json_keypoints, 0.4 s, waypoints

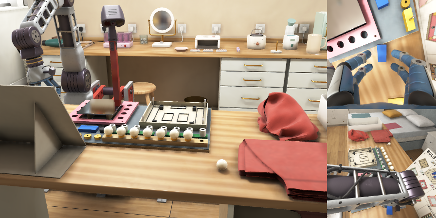R 738 73 897, 1 18 -98, 94 -32 -5, 45, tips 18 -30 147, 18 31 147, -18 31 147, -18 -30 147. Base. Camera 1787 699 1314, -92 -15 -37, -16 99 -2
{"arm": {"points": [736.9, 51.8, 1015.1, 706.9, 83.8, 898.7, 768.3, 62.8, 895.3], "thumb": [18.4, -30.5, 147.1], "index": [18.4, 30.5, 147.0], "middle": [-18.4, 30.5, 147.0], "ring": [-18.4, -30.5, 147.0]}, "base": [0.0, 0.0, 0.000]}

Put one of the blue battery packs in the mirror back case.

{"arm": {"points": [734.3, 50.7, 944.7, 704.7, 82.0, 828.1, 766.2, 60.9, 825.0], "thumb": [18.4, -30.3, 147.1], "index": [18.4, 30.4, 147.1], "middle": [-18.4, 30.4, 147.1], "ring": [-18.4, -30.4, 147.1]}}
